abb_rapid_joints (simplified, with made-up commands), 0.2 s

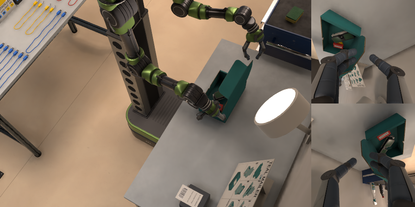R joints 8 -1 107 11 -59 -152, 558 -200 231, 20 45 -87, -90 43 1, 30, tips 0 -24 145, 12 23 147, -12 23 146. L joints 5 -2 108 8 -58 -148, 555 181 231, 21 -45 -87, 90 44 -1, 30, tips 0 24 146, 12 -23 146, -12 -23 147. Torso joints 807. Base. Camera 898 -977 1832, -35 36 -86, 84 53 -12
T_ROB_R: MoveAbsJ [7.6,-1.3,106.6,11.0,-58.8,-152.5], v10, fine, tool0;
T_ROB_R: g_MoveTo 30.0;
T_ROB_R: Set_thumb [0.0,-24.0,145.4];
T_ROB_R: Set_index [11.5,22.8,146.5];
T_ROB_R: Set_middle [-11.5,23.4,146.4];
T_ROB_L: MoveAbsJ [4.5,-2.2,107.6,7.8,-58.1,-148.3], v10, fine, tool0;
T_ROB_L: g_MoveTo 29.6;
T_ROB_L: Set_thumb [0.0,23.8,145.7];
T_ROB_L: Set_index [11.5,-22.8,146.2];
T_ROB_L: Set_middle [-11.5,-23.1,147.0];
Set_torso [807.4];
Set_base [0.0,0.0,0.0];

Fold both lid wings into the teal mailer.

T_ROB_R: MoveAbsJ [7.6,-1.3,106.4,11.0,-58.4,-152.3], v10, fine, tool0;
T_ROB_R: g_MoveTo 29.7;
T_ROB_R: Set_thumb [0.0,-24.1,145.4];
T_ROB_R: Set_index [11.5,23.2,146.6];
T_ROB_R: Set_middle [-11.5,23.3,146.4];
T_ROB_L: MoveAbsJ [4.5,-2.1,107.4,7.8,-58.1,-148.3], v10, fine, tool0;
T_ROB_L: g_MoveTo 29.7;
T_ROB_L: Set_thumb [0.0,24.0,145.7];
T_ROB_L: Set_index [11.5,-22.8,146.4];
T_ROB_L: Set_middle [-11.5,-22.7,147.1];
Set_base [0.1,0.0,0.0];
